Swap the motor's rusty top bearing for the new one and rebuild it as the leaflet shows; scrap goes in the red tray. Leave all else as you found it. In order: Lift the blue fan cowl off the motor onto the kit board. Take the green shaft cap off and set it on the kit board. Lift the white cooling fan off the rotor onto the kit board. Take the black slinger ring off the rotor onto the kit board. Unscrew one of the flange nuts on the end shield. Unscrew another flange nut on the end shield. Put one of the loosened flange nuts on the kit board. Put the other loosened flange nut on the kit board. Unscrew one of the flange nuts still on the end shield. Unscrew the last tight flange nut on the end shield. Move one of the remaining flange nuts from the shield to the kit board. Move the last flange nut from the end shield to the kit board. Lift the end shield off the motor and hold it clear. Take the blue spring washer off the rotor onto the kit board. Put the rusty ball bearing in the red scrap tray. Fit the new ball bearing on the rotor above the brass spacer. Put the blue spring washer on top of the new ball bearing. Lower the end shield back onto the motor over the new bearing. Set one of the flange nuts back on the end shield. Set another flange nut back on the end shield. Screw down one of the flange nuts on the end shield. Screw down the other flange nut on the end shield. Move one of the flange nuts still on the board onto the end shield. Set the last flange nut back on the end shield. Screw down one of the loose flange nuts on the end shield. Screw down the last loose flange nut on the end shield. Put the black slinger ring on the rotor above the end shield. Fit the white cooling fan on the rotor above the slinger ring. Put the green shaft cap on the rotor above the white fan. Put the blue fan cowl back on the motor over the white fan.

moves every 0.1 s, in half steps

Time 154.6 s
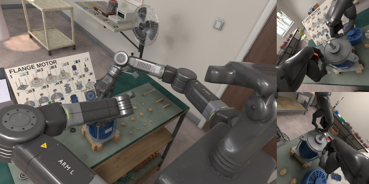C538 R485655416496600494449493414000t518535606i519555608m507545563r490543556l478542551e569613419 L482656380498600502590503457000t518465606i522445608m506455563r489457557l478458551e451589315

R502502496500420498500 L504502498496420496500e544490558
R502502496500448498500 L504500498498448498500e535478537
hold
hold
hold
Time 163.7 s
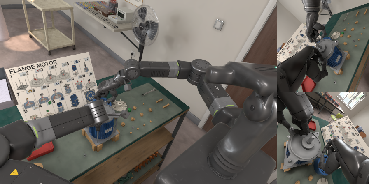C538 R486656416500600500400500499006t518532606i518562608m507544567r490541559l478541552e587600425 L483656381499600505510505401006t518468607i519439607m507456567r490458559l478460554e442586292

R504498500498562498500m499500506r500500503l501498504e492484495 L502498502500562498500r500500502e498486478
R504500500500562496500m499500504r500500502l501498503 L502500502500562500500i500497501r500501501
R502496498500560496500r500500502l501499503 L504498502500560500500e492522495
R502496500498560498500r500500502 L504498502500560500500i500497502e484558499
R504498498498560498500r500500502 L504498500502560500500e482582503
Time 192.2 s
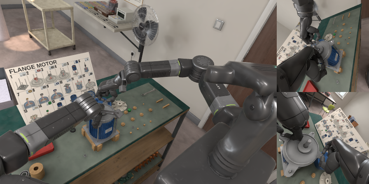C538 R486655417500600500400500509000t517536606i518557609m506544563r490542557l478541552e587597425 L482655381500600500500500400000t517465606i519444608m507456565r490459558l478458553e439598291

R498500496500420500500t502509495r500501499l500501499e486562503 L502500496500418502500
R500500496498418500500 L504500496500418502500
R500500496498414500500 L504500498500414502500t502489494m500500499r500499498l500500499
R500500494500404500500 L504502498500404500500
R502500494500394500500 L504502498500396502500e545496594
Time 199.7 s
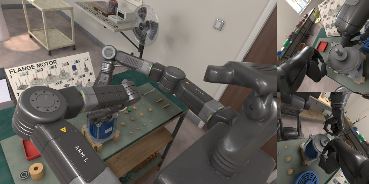C538 R486652415500600500485500401000t518535606i519556607m506544566r490542559l479541554e556607412 L483652380500600500600500494000t518466606i519445607m506456566r490458559l479460554e459582322

hold
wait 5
R502498496
hold
hold
hold
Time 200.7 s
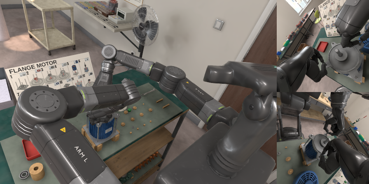C538 R486651415500600500485500401000t518535606i519556607m506544566r490542559l479541554e556607412 L483651380500600500600500494000t518466606i519445607m506456566r490458559l479460554e458582322

R508494503500502500500 L494492496500506500500
R515492507500506500500 L485488493500510500500
R525486512500510500500 L475482490500516500500
R535486517500514500500 L467482487500520500500
R544492524500518500500t499503499i501497499 L461488485500526500500
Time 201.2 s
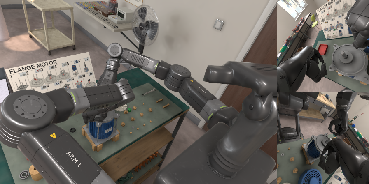C538 R491649419500600500477500403000t518535606i519556607m506544566r490542559l479541554e562607416 L477648378500600500598500481000t518466606i519445607m506456566r490458559l479460554e455581316

R550504528500520500500e572502532 L457496485500528500500
R552520530500524500500e572508532 L465510487500530502500
R550534528500526500500e572516528 L473524490500532502500
R544552526500526500500 L479542492500532500500
R538560521500526502500 L479552492500530500500e474530468
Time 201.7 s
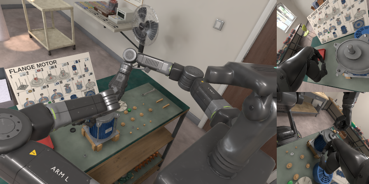C538 R503658426500600500456500410000t517535606i519556608m506544566r490542559l479541554e581610424 L469655376499600499589500455000t518466606i519445607m506456566r490458559l479460554e447584304

R533570519500524500500 L479566490500530500500e478536474
R531572516500522500500 L481568492502530500500e480536474
R527572514500522500500 L485566493502530498500e480538472
R525572512500524500500 L487562491500530498500e482534473
R525570512500524500500 L487560493500530500500
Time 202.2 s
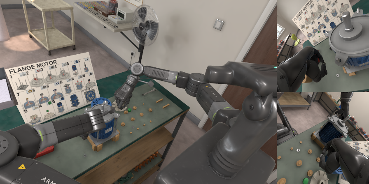C538 R510677431501600500438500421000t517535606i519556608m506544566r490542559l479541554e593619426 L464672374500600499574500433000t518466607i519445607m506456566r490458559l479460554e442593297

R525572512500524500500 L487560493500532500500
R525570512500524502500 L487560493502532500500
R521564512502522502500 L487558493502530500500
R517556509500518500500 L487560493500530500500e491530483
R512546505500512500500 L486558495500530500500e495524488
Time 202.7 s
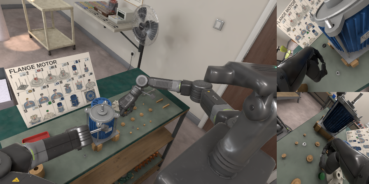C538 R515694434500600499425500434000t517535606i519556608m506544566r490542559l479541554e600627425 L461688373499600499552500415000t518466607i519445607m506456566r490458559l479460554e439602292

R506536502e500510498 L488554495502526500500e499526492
R504526498 L492548495502518500500
L496534498
L500526496
R500498498 L502512498500500500500t500496498i500503499
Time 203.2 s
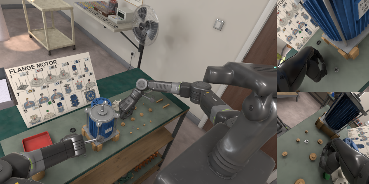C538 R516699434500600499424500435000t517535606i519556608m506544566r490542559l479541554e600629425 L459698373499600500543500410000t518466607i519445607m506456566r490458559l479460554e438608291

hold
hold
hold
Rt502503499
hold
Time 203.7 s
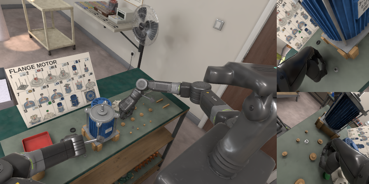C538 R516699434500600500424500435000t517535606i519556608m506544566r490542559l479541554e600629425 L459698373499600500543500410000t518465606i519445608m506456566r490458559l479460554e438608291

R500498500
hold
hold
hold
R500498498t500502499i500499499 Lt500498499i500502499
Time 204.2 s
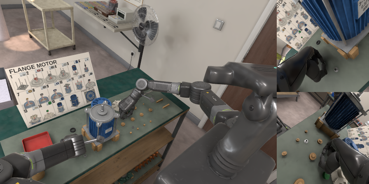C538 R516699434500600500424500435000t518535606i519556608m506544566r490542559l479541554e600629425 L459698373499600500543500410000t518465606i519445608m506456566r490458559l479460554e438608291

R500496498t499500500i500500501 L500496498t501500500i500501500
Rt500499500i500501500 L500494498t500501500i500499500
R500490498t500498500i500502500 L500490498t500502500i500498500
R500472496502504500500t501497500i500503500 L500474498502502500500t500503500i500497500
R497448492502510500500t500497500i499506500m500499504r500499503l500499502 L498452498504502500500t500503500i499494500m500500502r500501503l500500502
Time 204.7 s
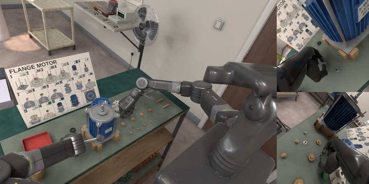C538 R515695434500600500423500436003t518533606i519558608m506544566r490542559l479541554e601628425 L459695373499600500542501409003t518468606i519442608m506456566r490458559l479460554e438607290

R485422481500524500500m500499505r500499505l500498503e512484505 L494424496508506503500m500500506r500501505e497456466
R476400470500538500500m500500506e525444508 L491400491514510505500t499500500m500500506e498446448
R473388464500546500500m500500504r500500504l501499503e523422512 L487386489518512505500m500500505r500501504l500500502e496454429
R471384460500548500500e517422507 L487386487516514505500r500500502e498470422
R467382457498548500500r500500502e506430502 L485380489518514505500m500500502r500500502l500500502e504468426
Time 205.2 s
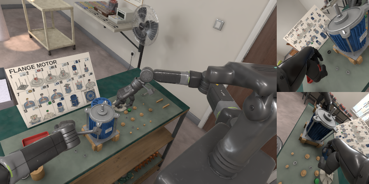C538 R509669426500600500406500467006t518532606i518562608m506543573r490541565l479539558e607614427 L456669371495599513533514407006t517468606i518438608m506457573r491460565l478460557e437597276

R465384457500548500500m500500501l500500501 L483378489518514505500
R462398453500554500500l500500501 L485382489518514505500l500500501
R454410444500558500500 L487382491518514505500
R447420434498554500500 L489392491516514505500l501501502e516470447
R440426425498548500500e427432484 L489404491514512503500e516474455
